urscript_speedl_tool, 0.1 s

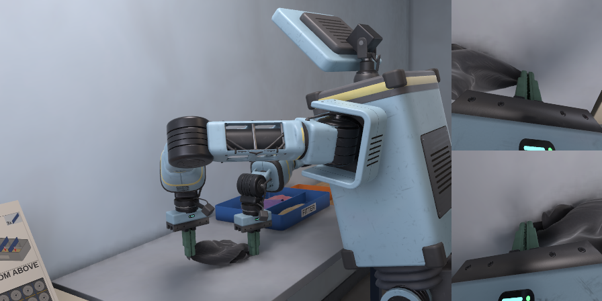R 63 521 1440, -1 100 -1, -85 -1 -53, 3. L -123 462 1299, 0 100 1, -83 1 -56, 2. Base. Camera 534, -1 14 99, 100 5 0

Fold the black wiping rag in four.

speedl(in_tool([0.000, 0.000, 0.000, 0.00, 0.00, 0.00]), a=5) # right
rq_move(240) # right
speedl(in_tool([-0.003, -0.083, 0.015, 0.00, 0.00, 0.00]), a=5) # left
rq_move(255) # left
set_base([0.000, 0.000, 0.00])
